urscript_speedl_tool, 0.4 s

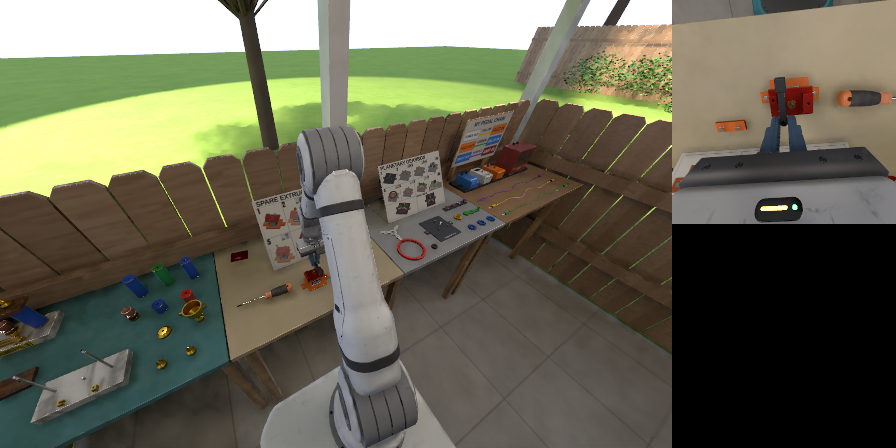R -81 670 564, 1 100 -1, -88 0 -47, 11. Base. Camera 768, 0 65 76, 100 0 0

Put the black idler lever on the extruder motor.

speedl(in_tool([-0.001, 0.000, 0.020, 0.00, 0.00, -0.03]), a=5)
rq_move(255)
set_base([0.000, 0.000, 0.000])
